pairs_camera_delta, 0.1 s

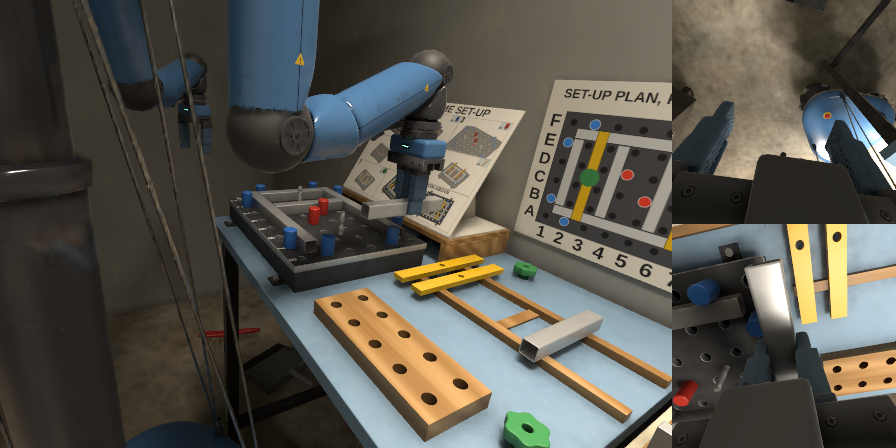R 133 -35 674, -8 94 34, 50 33 -80, 25. L -425 -234 1108, -9 94 34, 81 27 -52, 94. Base. Camera 331, 9 -94 -34

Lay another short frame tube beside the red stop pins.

R: position x=-52 y=-17 z=+37 rotation rx=+0.3 ry=-0.1 rz=+0.4 grip=-11 | L: position x=+0 y=+0 z=+0 | base forward=+0 left=+0 turn_left=+0.0
